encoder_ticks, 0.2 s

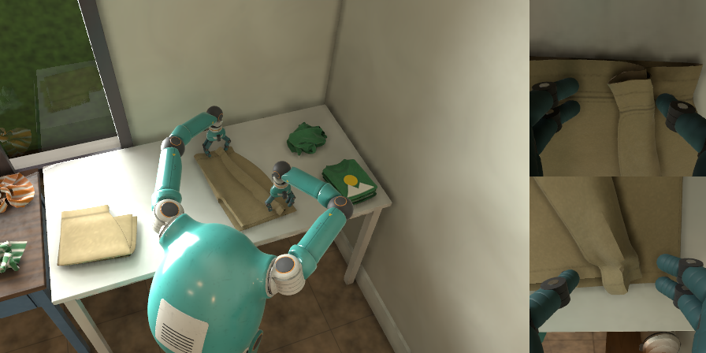R joints 113 40 -83 92 -88 82 -65, 502 -18 44, 1 -2 -100, 78 -62 2, 70, tips 0 -44 145, 12 43 147, -12 43 147. L joints 107 60 -93 46 -73 79 -31, 657 393 39, 1 0 -100, 78 -62 1, 70, tips 0 44 145, 12 -43 146, -12 -43 147. Torso joints 399. Base. Camera -599 -453 1608, 59 28 -76, 46 -89 4
3333,2505,1106,3097,1052,2986,1308,70,0,-44,145,12,43,147,-12,43,147,3271,2731,992,2566,1221,2947,1691,70,0,44,145,12,-43,146,-12,-43,147,399,0,0,2048

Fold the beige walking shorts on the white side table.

3357,2476,1091,3110,1023,3001,1359,71,0,-44,145,12,44,146,-12,44,147,3265,2802,1010,2683,1228,2889,1736,70,0,44,145,12,-43,146,-12,-43,147,399,0,0,2048
